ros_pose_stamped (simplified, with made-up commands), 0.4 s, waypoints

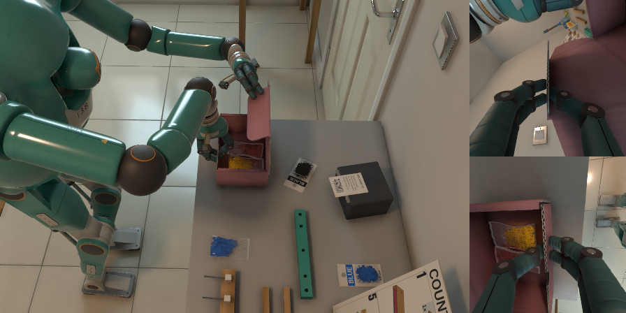R 471 -38 57, 14 -1 -99, -99 0 -14, 0, tips 0 -7 145, 12 7 146, -12 7 146. L 574 65 184, 31 -94 18, 51 1 -86, 0, tips 0 8 145, 12 -7 147, -12 -6 147. Base. Camera 543 -802 1073, -2 60 -80, 100 3 0
right_pose: {position: {x: 0.4705, y: -0.0382, z: 0.0575}, orientation: {x: -0.706, y: 0.704, z: -0.055, w: 0.047}}
right_gripper: {position: 0.0000}
right_thumb: {thumb_x: 0.0000, thumb_y: -0.0071, thumb_z: 0.1449}
right_index: {index_x: 0.0115, index_y: 0.0073, index_z: 0.1463}
right_middle: {middle_x: -0.0115, middle_y: 0.0073, middle_z: 0.1460}
left_pose: {position: {x: 0.5740, y: 0.0647, z: 0.1840}, orientation: {x: 0.063, y: 0.639, z: -0.701, w: 0.309}}
left_gripper: {position: 0.0000}
left_thumb: {thumb_x: 0.0000, thumb_y: 0.0082, thumb_z: 0.1448}
left_index: {index_x: 0.0115, index_y: -0.0073, index_z: 0.1471}
left_middle: {middle_x: -0.0115, middle_y: -0.0061, middle_z: 0.1467}
base: {forward: 0.0000, left: 0.0000, turn_left: 0.000}

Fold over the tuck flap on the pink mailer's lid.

right_pose: {position: {x: 0.4705, y: -0.0379, z: 0.0573}, orientation: {x: -0.707, y: 0.704, z: -0.055, w: 0.048}}
right_thumb: {thumb_x: 0.0000, thumb_y: 0.0099, thumb_z: 0.1359}
right_index: {index_x: 0.0115, index_y: -0.0057, index_z: 0.1403}
right_middle: {middle_x: -0.0115, middle_y: -0.0047, middle_z: 0.1410}
left_pose: {position: {x: 0.5702, y: 0.0653, z: 0.1928}, orientation: {x: -0.067, y: 0.684, z: -0.703, w: 0.183}}
left_gripper: {position: 0.0071}
left_thumb: {thumb_x: 0.0000, thumb_y: 0.0134, thumb_z: 0.1440}
left_index: {index_x: 0.0115, index_y: -0.0128, index_z: 0.1468}
left_middle: {middle_x: -0.0115, middle_y: -0.0113, middle_z: 0.1462}
